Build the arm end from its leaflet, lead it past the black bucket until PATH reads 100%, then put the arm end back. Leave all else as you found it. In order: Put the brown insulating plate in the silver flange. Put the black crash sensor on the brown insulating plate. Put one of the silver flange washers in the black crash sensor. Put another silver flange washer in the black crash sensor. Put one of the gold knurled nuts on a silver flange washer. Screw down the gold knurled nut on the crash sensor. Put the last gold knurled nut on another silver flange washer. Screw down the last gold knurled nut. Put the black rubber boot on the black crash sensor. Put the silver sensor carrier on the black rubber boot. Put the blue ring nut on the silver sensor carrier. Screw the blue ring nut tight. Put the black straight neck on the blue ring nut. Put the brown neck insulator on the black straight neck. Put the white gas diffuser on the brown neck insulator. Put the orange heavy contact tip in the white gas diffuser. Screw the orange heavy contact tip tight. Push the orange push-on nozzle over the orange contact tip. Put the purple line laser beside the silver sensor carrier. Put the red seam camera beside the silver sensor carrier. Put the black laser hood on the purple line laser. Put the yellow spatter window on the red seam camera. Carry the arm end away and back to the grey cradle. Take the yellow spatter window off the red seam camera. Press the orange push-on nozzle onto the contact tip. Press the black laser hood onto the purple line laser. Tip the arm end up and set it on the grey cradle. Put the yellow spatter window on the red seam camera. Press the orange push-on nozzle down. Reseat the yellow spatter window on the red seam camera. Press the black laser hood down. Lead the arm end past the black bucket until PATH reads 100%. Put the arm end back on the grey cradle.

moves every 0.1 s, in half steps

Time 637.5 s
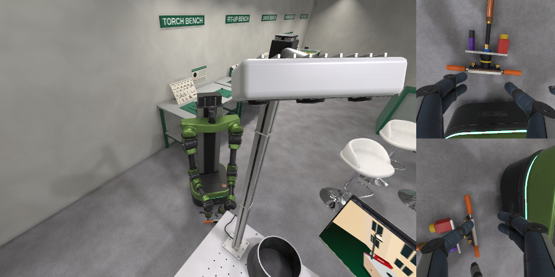C536 R506905490495588548495452588041t500470645i512529647m488529647e470840556 L540906485498600508400498494065t500542646i512460647m488460647e567837566

R499556502e500558500 L500558500e500558500
R500554500e500558500 L500554500e500558500
R500556500e500558500 L500554500e500558500
R500556500e501558498 L499554502e500558500
R500556500e500558500 L499556502e500558500
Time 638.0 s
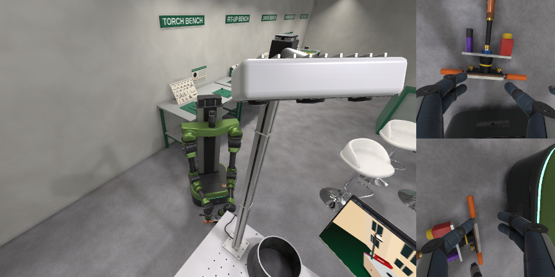C536 R505916490495588548495452588041t500470645i512529647m488529647e469851556 L540917485498600508400498494065t500542646i512460647m488460647e567848566

R500556500e500558500 L499558502e500558500
R500556500e500558500 L500558500e500558500
R502554501e500558500 L500554500e500558500
R502548501e500558500 L500546500e500558500
R502538501e500550500 L500536500e500552500
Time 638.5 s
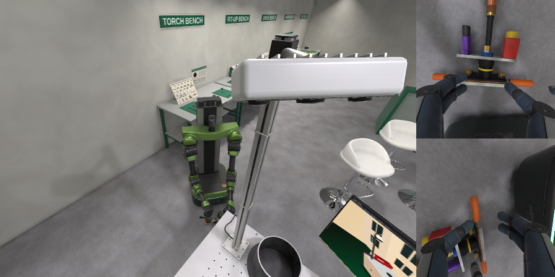C536 R506926490495588548495452588041t500470645i512529647m488529647e470862556 L540928485498600508400498494065t500542646i512460647m488460647e567859566

R499526502e500538500 L500526500e500538500
L500516500
hold
R500504500
R500502500
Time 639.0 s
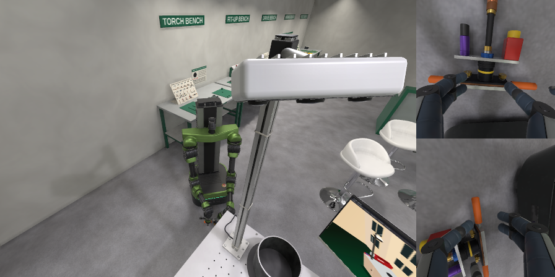C536 R505929490495588548495452588041t500470645i512529647m488529647e469867557 L540931485498600508400498494065t500542646i512460647m488460647e567864567

hold
hold
R500520500t500502500i500498500m500498500 L500518500t500498500i500502500m500502500
R498540499t500503499i500497499 L498540499t500495500i500505500m500505500
R498560499t500502500i500499500 L497558498
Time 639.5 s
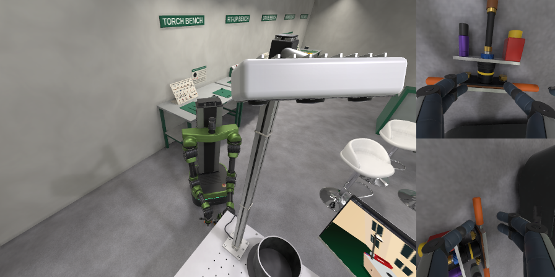C536 R505933490495588548495452588038t500472645i512527646m488528646e470867556 L540934485498600508400498494060t500539646i512462647m488462647e566864566

R497570498t500505499i500496499m500496499 L497568498t500499500i500501500m500501500
R497572505498500499500t500500501i500500501m500499500 L498572499498498499500t500492499i500506499m500506499
R496572512 L497572501t500499500i500501500m500501500
R497570522m500501501 L498572503t500493499i500506499m500505499
R497568529i500501500 L498570503t500502500i500499500m500499500
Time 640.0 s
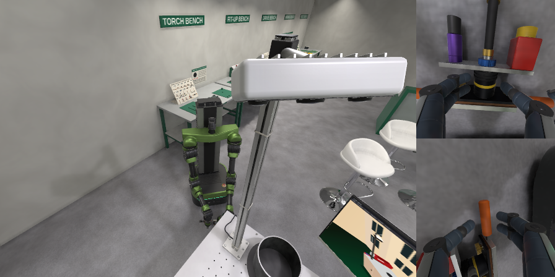C536 R505946492496588548495452588037t500472646i512527647m488527647e470866555 L539948485498600508400499493050t500534645i512467647m488467647e566862562

R497558529 L499562504
R497548525 L501550503
R499530516 L499534504
R499516509
hold
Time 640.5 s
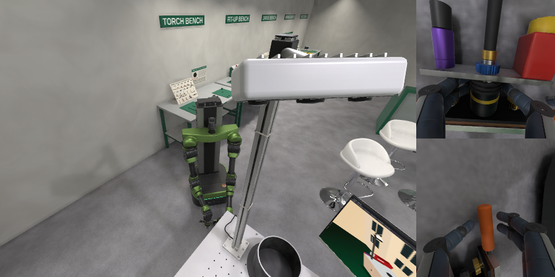C536 R505954496496588547495452588037t500472646i512527647m488527647e470867557 L539956485498600507400499493054t500536645i512465647m488465647e565861558

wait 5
R501500498
hold
hold
hold
R500498500t500505500i500495500m500495500 Lt500496500i500504500m500504500
Rt500506500m500494500 Lt500495500i500505500m500505500
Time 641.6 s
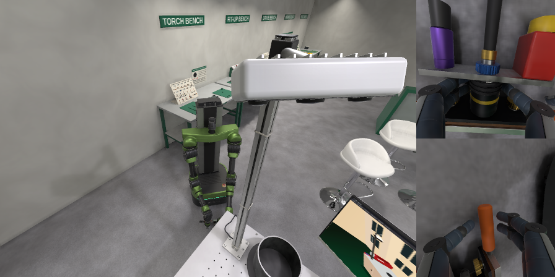C536 R505954496496588547495453588036t500473646i512527647m488526647e470867557 L539956485498600507400499493053t500536645i512466647m488465647e565861558

Ri500495500m500494500 Li500505500
Rt500506500i500494500m500494500 Lt500495500i500505500m500505500
Rt500506500i500495500m500494500 Lt500495500i500499500m500505500
Rt500506500i500494500m500494500 Lt500501500i500499500m500505500
Rt500506500i500499500m500499500 Lt500499500i500502500m500501500
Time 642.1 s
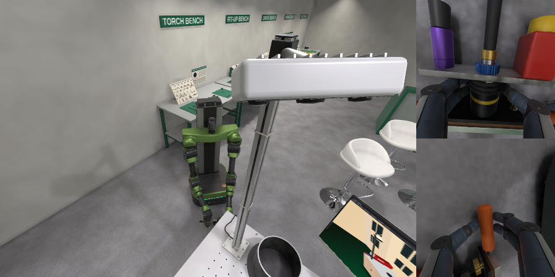C536 R505954496496588547495453588020t500482646i512519647m488519648e470867557 L539956485498600507400499493045t500531646i512468647m488471647e565861558

Rt500512495i500490497m500489496 Lt500487496i500513497m500510497
Rt500523488i500481492m500479491 Lt500473491i500522494m500520494
Rt500531480i500473487m500471486 Lt500466485i500528491m500527491
Rt500530482i500474488m500473487 Lt500468486
Ri500474488m500472487 Lt500468486m500527491
Rt500530483m500473488
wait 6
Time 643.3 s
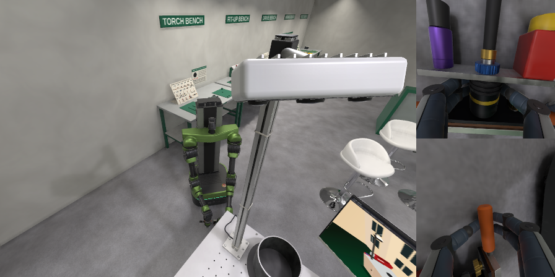C536 R505954496496588548495452588016t500484644i512518646m488518646e470867557 L539957485498600507400499494039t500528644i512471646m488472646e565861558

hold
R499496497
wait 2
R500490500491500499500 L500486500493500500500
R499484502485500497500 L501476503487500498500
R498478506481500496500 L499468504481500496500
R497478508478500497500 L499458504478498497500
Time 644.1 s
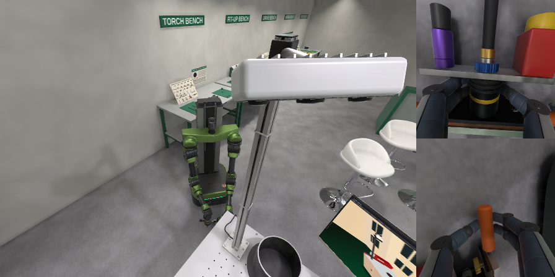C536 R505952496497591542495458591016t500484645i512517646m488517646e468867560 L539955486499600502400499494039t500528644i512470647m488472646e566863563

R498478506476500496500 L498454503476500496500
R498478506475500495500 L498442503475500495500
R497478508475500495500 L498442506475500495500
R500478507476500496500 L498446506476500496500
L498460506482500497500
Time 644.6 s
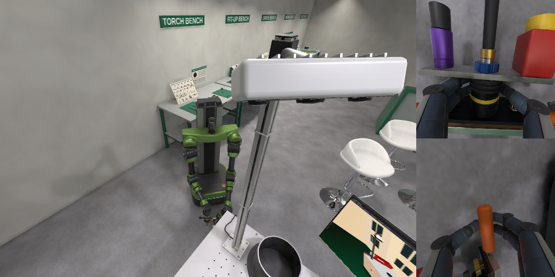C536 R504948496499596528493472596016t500484644i512517646m488518646e463868570 L539947487503599487400502494039t500528644i512471647m488472646e567866576

R499492504490500498500 L499472502
R499496502
hold
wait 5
L499486497
hold
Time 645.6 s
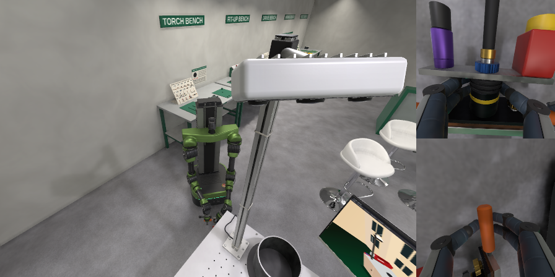C536 R504948497500597525493475597016t500484644i512517646m488517646e462869573 L539946486503599484400502494039t500528644i512471647m488472646e567867579

hold
hold
R501484498490500500500 L501468498489500502500
R502466494481500499500 L502446494479498502500
R502450490473500501500 L502428494472498502500
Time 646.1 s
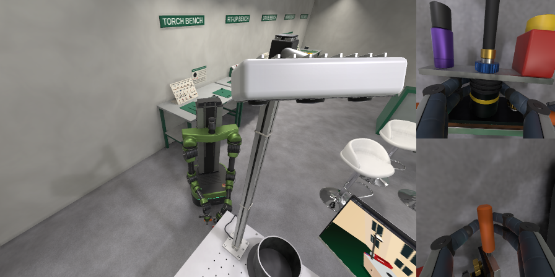C536 R504946496500598522493478597016t500484644i512517646m488517646e461869574 L539944486503598481400502494039t500528644i512471647m488472646e567867581

R502442490468500500500 L503420492467498502500
R504440488467500499500 L503418492466500500500
R505440489467500499500 L503416492466500500500
R504440488465500498500 L503416495466500500500
R504440488467500499500 L503416495466498500500
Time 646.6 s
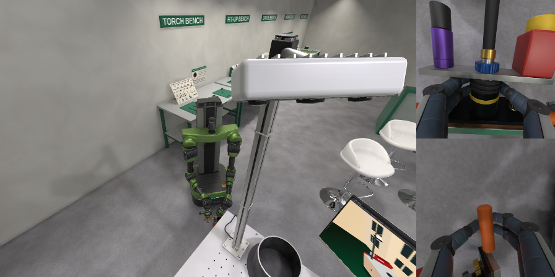C536 R505935493501600502493498600016t500484644i512517646m488517646e456868581 L540931484504592461400501493039t500528644i512471647m488472646e569868591

R502438490465500498500 L502416497466498500500
R504438488467500499500 L502416497466498500500
R502438490465500498500 L502418497466500500500
R504440488467500499500 L502418497466500500500
R504440488467500499500 L502420497466500500500
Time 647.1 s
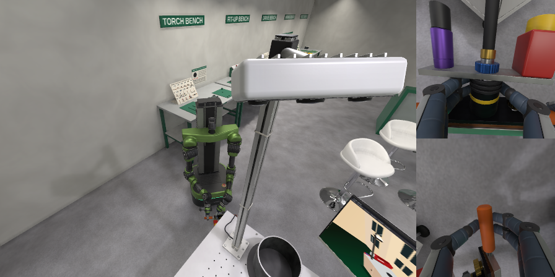C536 R506924491502598481493520598016t500484644i512517646m488517646e451867587 L540917482504582442400500493039t500528644i512471647m488472646e570868601

R504440488467500499500 L504420498466500500500
R504440488464500499500 L503420499466500500500
R504440488464500499500 L503420499466500500500
R504438488465500498500 L503422499466500500500
R504438488467500499500 L503422499466500500500
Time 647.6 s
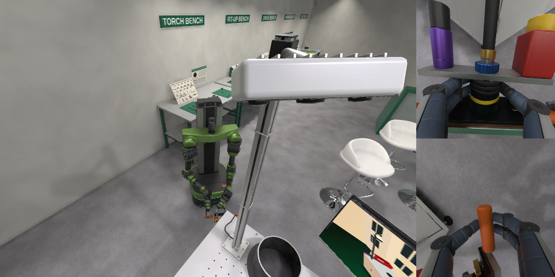C536 R506913488502591460493540591016t500484644i512517646m488517646e446866590 L541904481505567426400499493039t500528644i512471647m488472646e572868608

R504438488467500499500 L503422499466500500500
R504440488467500499500 L504424501466500500500
R504440488465500498500 L503424499464500499500
R504440488465500498500 L504426501464500499500
R504440488465500498500 L502428501466500500500
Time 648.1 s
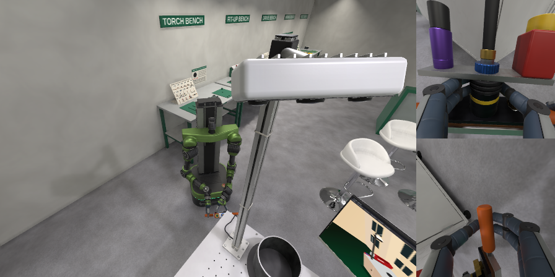C536 R507901485503581441493559581016t500484644i512517646m488517646e442865592 L541891480505550413400499493039t500528644i512471647m488472646e573867614

R504440488467500499500 L503428502466500500500
R504440488467500499500 L503428502466500500500
R504440488467500499500 L503428499466500500500
R504442488467500499500 L503432499466500500500
R504446488470500498500 L502438501470500501500
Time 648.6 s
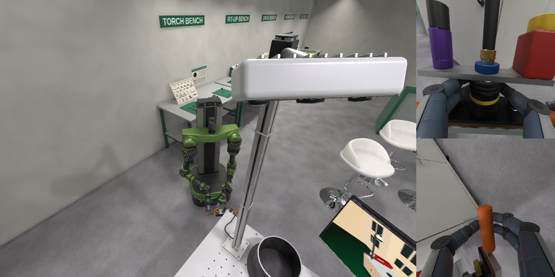C536 R508890482503566425494575566016t500484644i512517646m488518646e440864592 L542879480505530405400497493039t500528644i512471647m488472646e574866619

R503462492477500498500 L502452501478500500500
Rt500529484i500475489m500472487
R501490498
hold
hold
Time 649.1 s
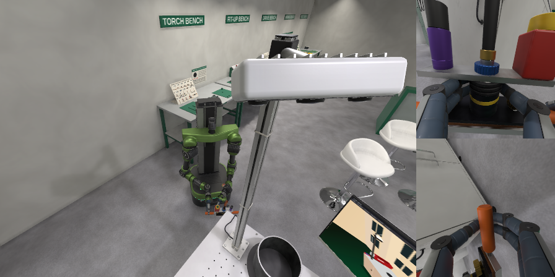C536 R508885481504559419494581558016t500485644i512518646m488518646e439864592 L542874480506521402400498494039t500527644i512471647m488472646e574865620

hold
hold
hold
L501492503499500502500
R499500502 L499490504
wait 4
R499498502 L499490502
R499492502e501494498 L499484502e500494500
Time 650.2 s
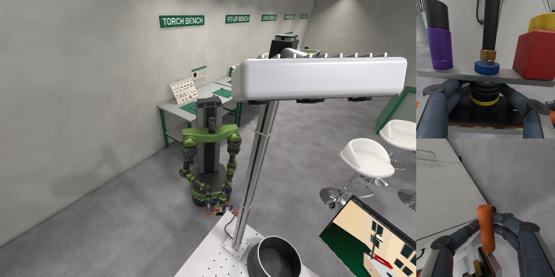C536 R508885481504559419494581558016t500485644i512518646m488518646e439864592 L542874480506521402400498494039t500527644i512471646m488472646e574865620

R500484500e501486498 L499476502e500486500
R500474500e501476498 L501466503e500474500
R500464500e501464498 L501456503e500464500
R500454500e501454498 L501446503e500454500
R500444500e501446498 L499438502e500446500
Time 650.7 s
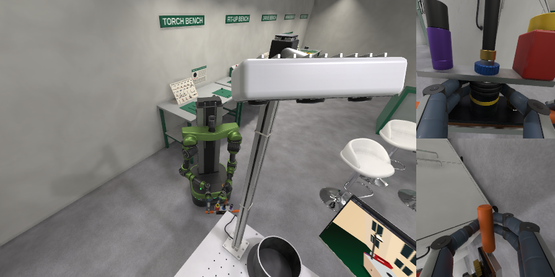C536 R508879481504559419494581558016t500485644i512518646m488518646e439860592 L542868480506521402400498494039t500527644i512471646m488472646e574861620

R500436500e501442498 L499428502e500442500
R499428502e500440500 L499420502e500440500
R499428502e500440500 L499420502e500440500
R501432503e500440500 L501424503e500440500
R502438501e501440498 L501430503e500440500
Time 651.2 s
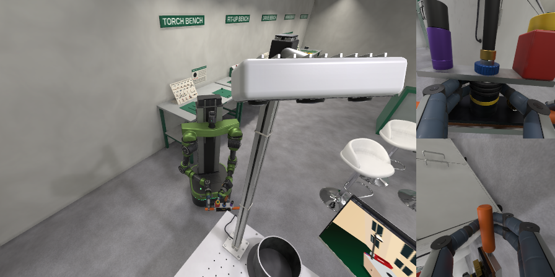C536 R508867481504559419494581558016t500485644i512518646m488518646e439848592 L542855480506521402400498494039t500527644i512471646m488472646e574850620

R502440501e501440498 L501432503e500440500
R500440500e501440498 L501432503e500440500
R500438500e501440498 L499432502e500440500
R499440502e501440498 L499432502e500440500
R499438502e501440498 L499432502e500440500
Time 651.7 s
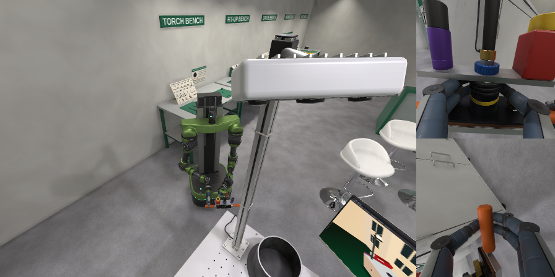C536 R508855481504559419494581558016t500485644i512518646m488518646e439837592 L542844480506521402400498494039t500527644i512471646m488472646e574838620

R499440502e500440500 L499432502e500440500
R500438500e501440498 L501430503e500440500
R500440500e501440498 L501432503e500440500
R500440500e501440498 L501432503e500440500
R499438502e501440498 L501432503e500440500
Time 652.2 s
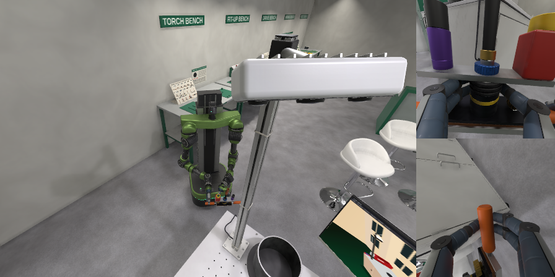C536 R508844481504559419494581558016t500485644i512518646m488518646e439826592 L542832480506521402400498494039t500527644i512471646m488472646e574827620

R499438502e500440500 L499432502e500440500
R499440502e500440500 L499432502e500440500
R499438502e501440498 L499430502e500440500
R499440502e501440498 L501432503e500440500
R501438503e501440498 L501430503e500440500
